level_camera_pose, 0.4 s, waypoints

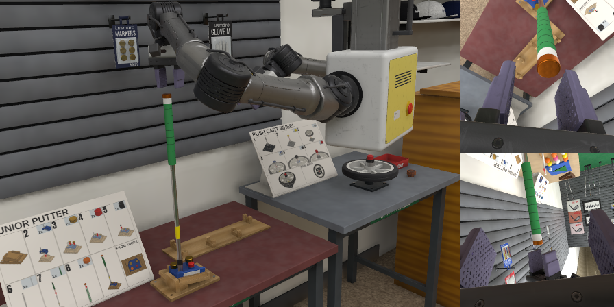R 36 209 1321, -72 59 -35, 43 0 -90, 94. L -168 144 1247, -1 100 0, -93 -1 37, 42. Base. Camera 774, -1 27 96, 100 4 0
R509552580428559465543500410094 L458536562499600500407499537042 B500500500

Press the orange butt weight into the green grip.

L476531560499600500407499537070
